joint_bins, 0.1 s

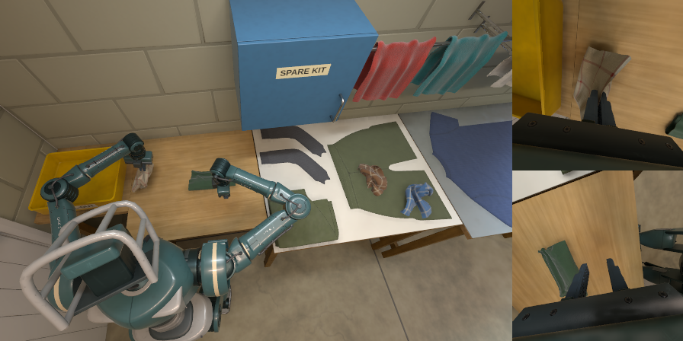R joints 107 62 -92 124 -76 96 -28, 361 -237 154, 0 0 -100, -100 -1 0, 33. L joints 97 24 -96 75 89 -99 51, 542 164 101, -1 21 -98, 1 -98 -21, 3. Torso joints 322. Base. Camera -57 -311 1080, 48 -6 -87, -9 -100 2

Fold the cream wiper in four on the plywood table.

128 128 128 128 128 128 128 77 126 117 123 121 124 124 132 0 128 128 128 128
